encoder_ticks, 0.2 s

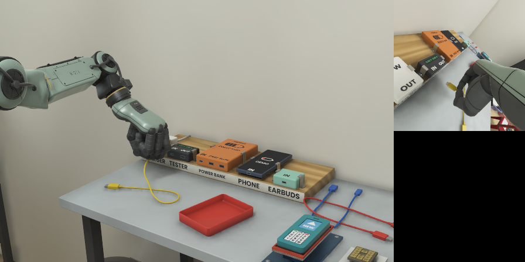R joints -34 24 65 -37 -93 92, 602 198 55, -2 -3 -100, 51 -86 1, 0, tips 23 47 129, 25 62 131, 8 53 76, -14 51 68. Torso joints 769. Base. Camera 80 -916 543, 48 81 -32, 85 -52 -3
1664,2318,2793,1622,995,3090,0,23,47,129,25,62,131,8,53,76,-14,51,68,769,0,0,2048

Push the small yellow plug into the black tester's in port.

1668,2359,2715,1634,975,3171,0,26,66,118,29,44,118,8,53,77,-14,51,68,769,0,0,2048
